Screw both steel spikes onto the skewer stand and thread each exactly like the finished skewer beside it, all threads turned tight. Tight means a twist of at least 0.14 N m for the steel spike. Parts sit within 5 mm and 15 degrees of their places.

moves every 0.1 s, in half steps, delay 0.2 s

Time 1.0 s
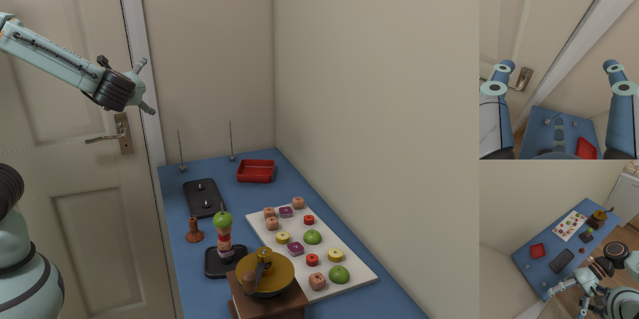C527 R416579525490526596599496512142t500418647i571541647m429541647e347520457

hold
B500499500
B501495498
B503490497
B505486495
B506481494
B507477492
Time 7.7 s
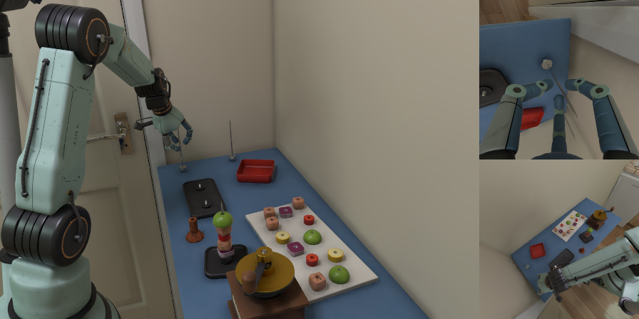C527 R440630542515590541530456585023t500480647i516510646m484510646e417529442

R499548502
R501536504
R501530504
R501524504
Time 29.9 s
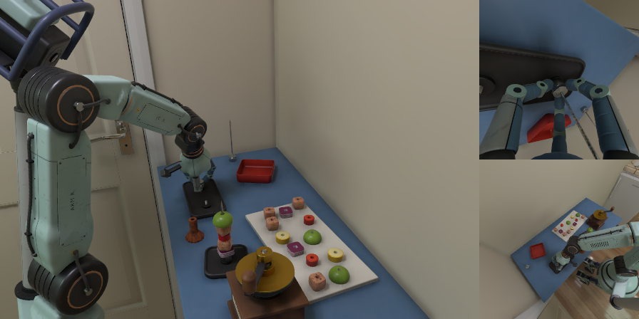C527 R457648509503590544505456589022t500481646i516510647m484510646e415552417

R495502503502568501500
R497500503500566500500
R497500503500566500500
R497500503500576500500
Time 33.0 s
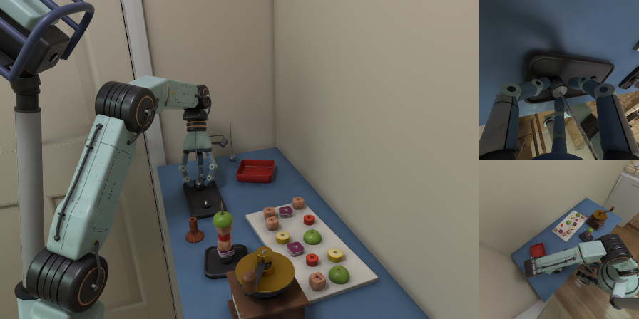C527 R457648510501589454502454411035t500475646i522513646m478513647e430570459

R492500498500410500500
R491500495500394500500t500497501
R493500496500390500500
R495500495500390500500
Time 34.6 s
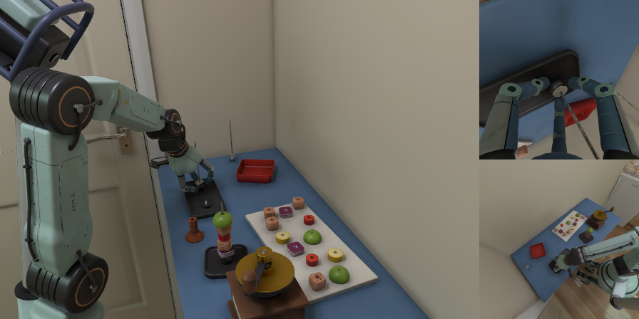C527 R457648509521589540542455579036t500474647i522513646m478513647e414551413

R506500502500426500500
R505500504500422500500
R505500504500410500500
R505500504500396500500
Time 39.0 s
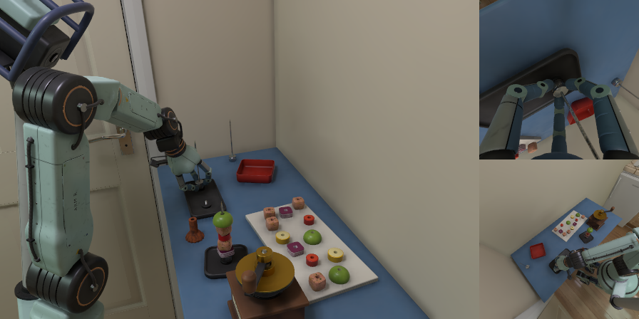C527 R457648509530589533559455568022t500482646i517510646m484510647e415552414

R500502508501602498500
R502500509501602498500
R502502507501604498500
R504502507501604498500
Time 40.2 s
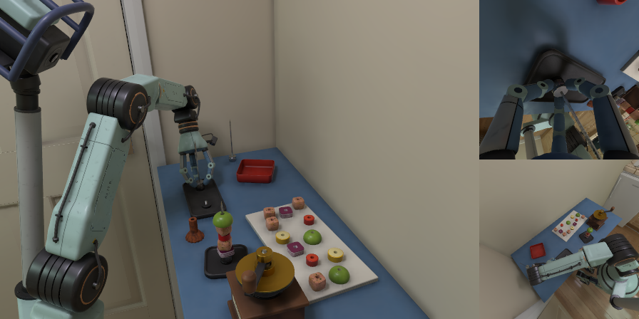C527 R457648510510589455519454413022t500482646i517510647m484510647e427569458

hold
Rt500507497i488495494m512495494
Rt500503499i495498498m505498498
Rt500499500i501500500m499500500
Rt500497500i503501500m497501500
Rt500495500i504502500m496502500
Rt500494500i504503500m495503500
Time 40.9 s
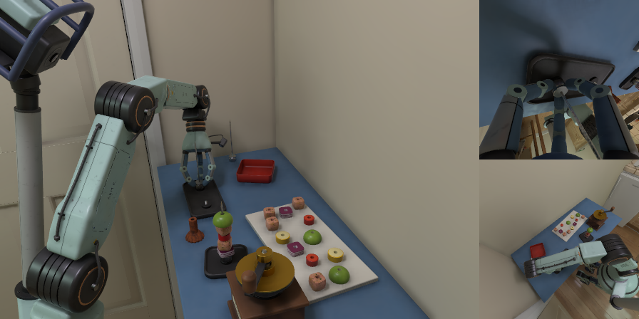C527 R457648510502589455502455411024t500481646i518510647m483510647e429570459

R501500498t500494500m497502500
Ri501501500
Rt500496501
hold
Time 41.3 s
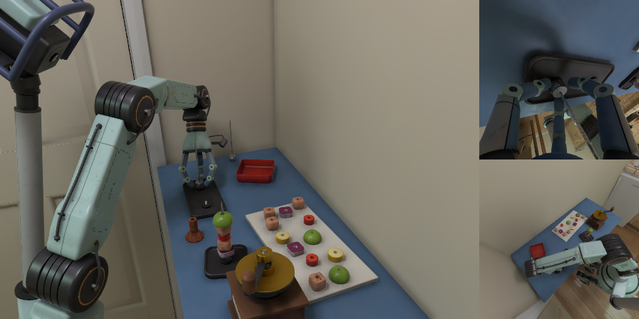C527 R457648510502589454502454411034t500476646i522513647m478512647e429570459

R499500502500496500500
R498500501500460500500t500496502
R494500498499416502500
R491500495499394502500
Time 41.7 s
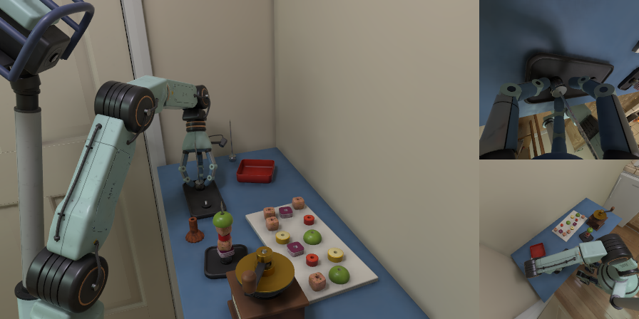C527 R458648510504589455506454411035t500475646i522513647m478512647e429570459

R491502495500388500500
R493502494500386500500
R496502493500388500500
R498502491500388500500
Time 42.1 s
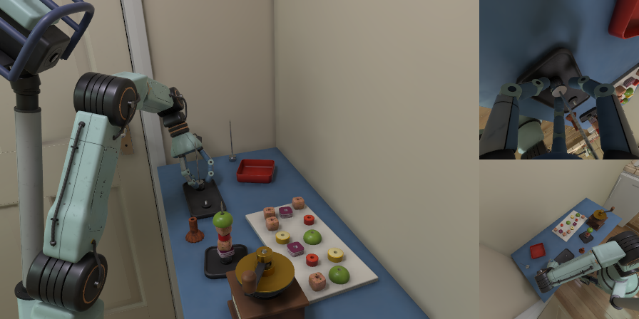C527 R457648510534589470567455441035t500475646i522513647m478513647e423563450

R498502491500388500500
R501502490500388500500
R503502490500388500500
R505502491498402499500
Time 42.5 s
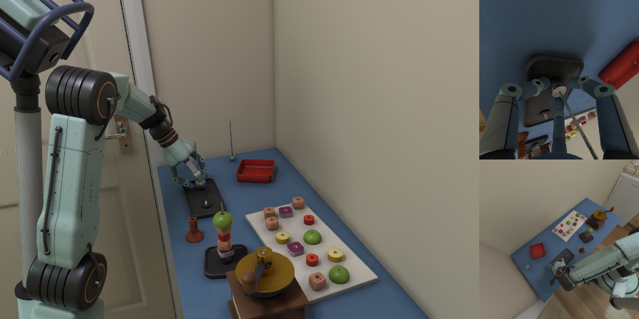C527 R457648510545589505589455510035t500475646i522513647m478513647e419555432

R504502493498416499500
R504502495499424502500
R505502495499430502500
R505502495500432500500
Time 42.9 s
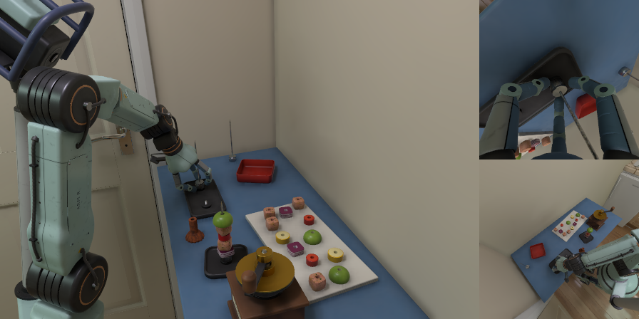C527 R457648509532589532562455565035t500475646i522513647m478513647e416552416

R507502498500434500500
R506502500500432500500
R506502502502428501500
R508502502502426501500
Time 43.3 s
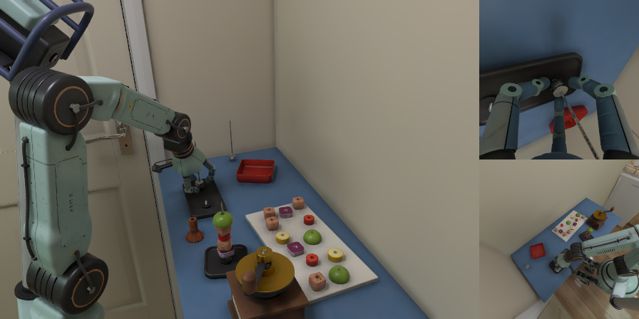C527 R457648508512590543523456587035t500474647i522513647m478513647e413551413

R510502503500416500500
R508502502500402500500
R507502504501392502500t500498501
R509502507499388502500
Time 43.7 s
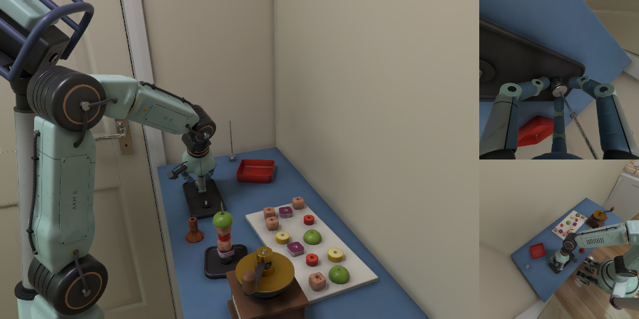C527 R457648509486590542471456585036t500474647i522513647m478513647e417552420

R506502508500386500500
R504502507500386500500
R503504505499412502500t500506500i495497500m505497500
R501506502499458502500
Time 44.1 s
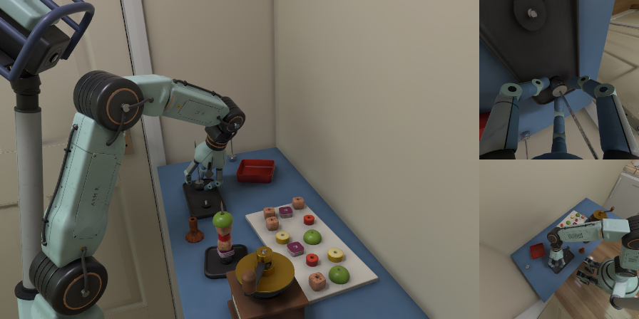C527 R458648509459589518418455535036t500473647i522513647m478513647e430559434

Rt500506500i495497500m505497500
Rt500506500i495497500m505497500
Rt500501499i495497499m501500499
Rt500504498i495497498m505497497
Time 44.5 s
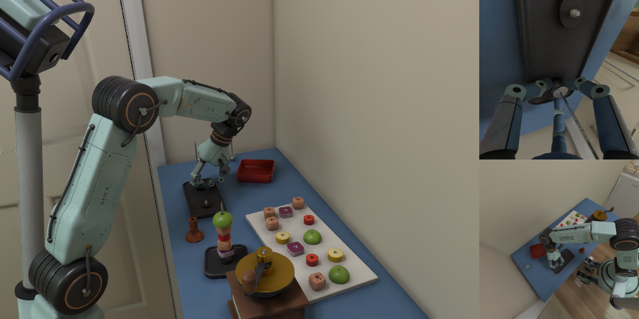C527 R458648509455589505411455510025t500480648i518510647m482510648e435564442

R498502499500522500500t500508496i491495495m511494495
R497502497500560500500i490495495m511494495
R495500495500588500500t500509496i489495494
R495500495500598500500m510494495
R495500495500600500500t500510496i488495494m511493494
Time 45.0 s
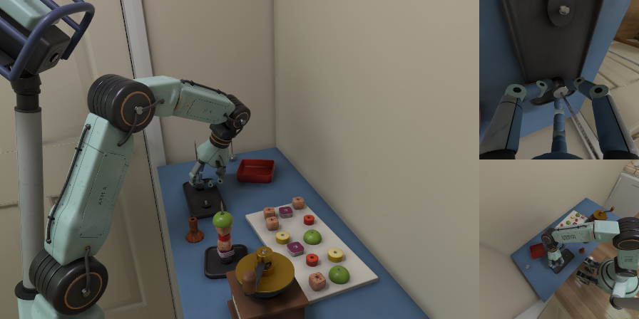C527 R458648509457589514415455528023t500480647i517509647m483510647e433561438

R495500496500600500500i486494494m513492494
R494500498500598500500t500511496i485493493m513492493
R494500498500594500500
R494500500500588500500
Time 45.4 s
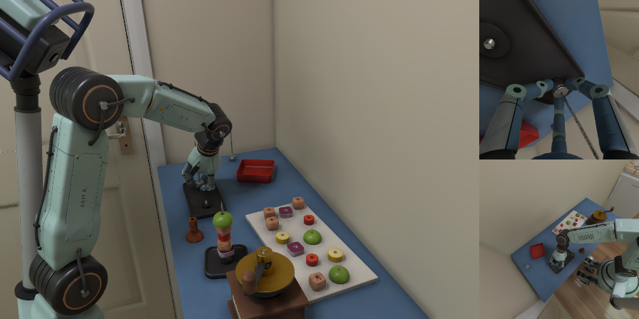C527 R458649509478590539456455578023t500481646i517509647m483509647e421554425

R496500501502578501500t500510496
R496500501502568501500
R498500501500566500500
R497500503500568500500
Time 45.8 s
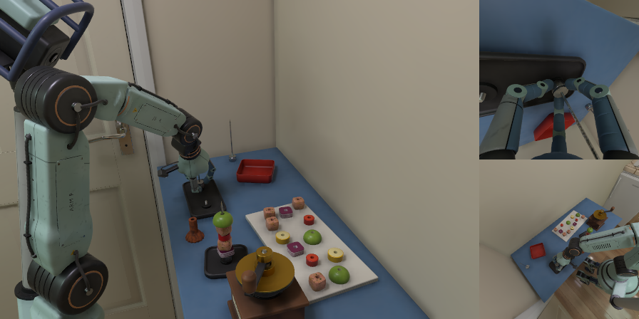C527 R457649508506589544512455589022t500481646i517509647m484509646e414551415

R497500503502566501500
R499500504502570501500
R499500504500578500500
R501500504501576498500
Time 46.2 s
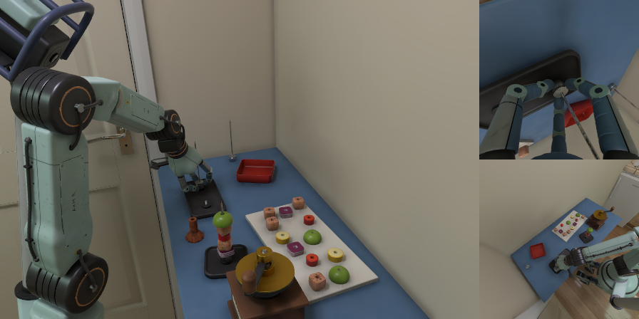C527 R457648509526589536551455573022t500482646i517509647m483509646e414551414

R501500502502548499500
Ri484494492m513493494
R504500501500504500500
hold
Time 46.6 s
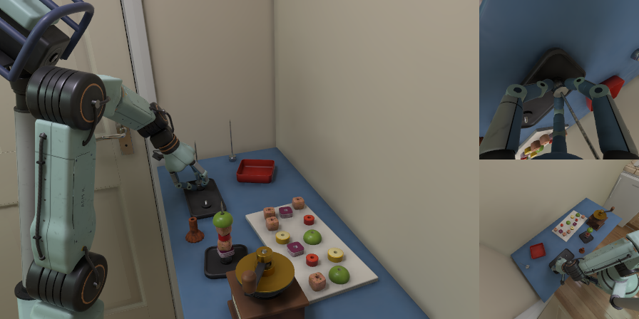C527 R456648509540589520579455541022t500481646i517509647m484509646e417553420

hold
R503500503502542501500t500512494i481493490m516491491
R503502505502584501500t500519491i473489484m523486485
R502502507501600498500t500521490i471489482m524485484
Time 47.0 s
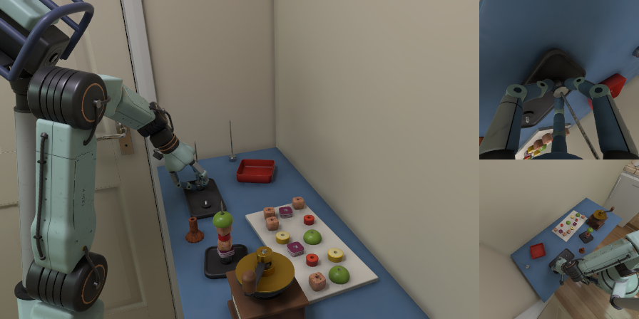C527 R456648509541589519580455540022t500481646i517509647m484510647e417553421

R502502507499600498500t500520490m524484483
R505504505501602498500i470493483m523482483
R507504504501602498500t500517491i470497484m523478481
R510504503498602499500i470498484m521476482
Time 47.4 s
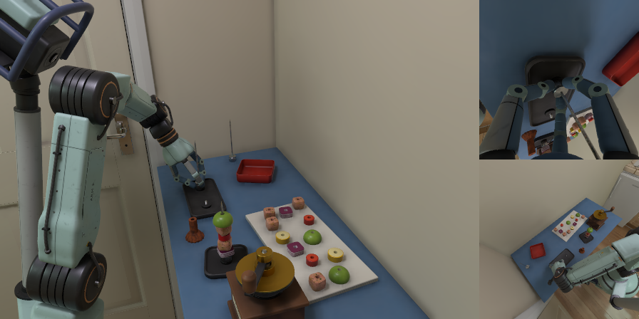C527 R456648510544589491588455483020t500484645i518503645m486513647e420557437

R510504501498596499500i469500484m521475481
R509504498499560498500i467502484
R506504493498524499500t501513494i469504485m528486481
Rt501507496i472502485m528498485
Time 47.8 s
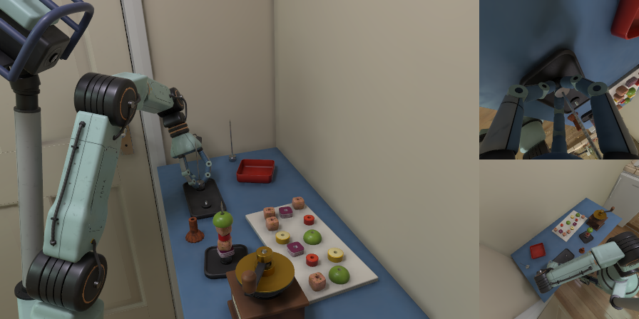C527 R457648511527589464554455429017t500487644i517501644m482505646e423564452

Rt501506497m529499485
Rm529499484
Rt500504498i480496490m522498489
Rt500501500i493500498m507500498
Rt500499500i501501500m499501500
